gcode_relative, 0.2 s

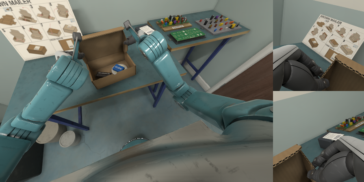R 614 -123 951, 64 54 -54, 65 -76 1, 1, tips 20 39 125, 23 58 128, 4 53 125. L 589 100 951, 75 -38 -54, -46 -89 -1, 2, tips 20 -39 124, 20 -58 127, 4 -54 127. Base. Camera 186 -22 1220, 48 -17 -86, -33 -94 0

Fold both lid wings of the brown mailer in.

T1 G91 G1 X-6.7 Y2.0 Z-1.7 A0.0 B0.0 C0.0 S0.0
T1 M100 (thumb) -1.1 -2.3 0.8
T1 M100 (middle) -0.1 1.3 0.9
T2 G91 G1 X-6.0 Y-3.5 Z-2.1 A0.1 B0.0 C0.2 S0.0
T2 M100 (thumb) -1.2 1.4 0.5
T2 M100 (index) 0.5 -1.2 1.0
